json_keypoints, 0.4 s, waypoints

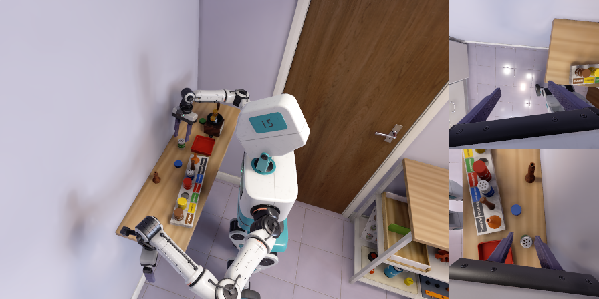R 472 -357 113, 10 24 -97, 91 -42 0, 58. L 441 370 234, 0 0 -100, 0 -100 0, 128. Base. Camera 258 752 1335, -2 -65 -76, -99 -7 9
{"right": {"points": [459.8, -385.8, 229.4, 436.9, -341.1, 113.7, 507.8, -373.6, 113.3]}, "left": {"points": [440.6, 369.8, 354.4, 440.8, 295.6, 234.5, 440.4, 443.6, 234.3]}, "base": [0.0, 0.0, 0.000]}

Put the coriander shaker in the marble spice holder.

{"right": {"points": [465.5, -403.8, 209.7, 442.7, -360.4, 93.5, 513.6, -393.0, 93.6]}, "left": {"points": [440.8, 370.1, 354.8, 441.0, 295.9, 234.9, 440.6, 443.9, 234.7]}}
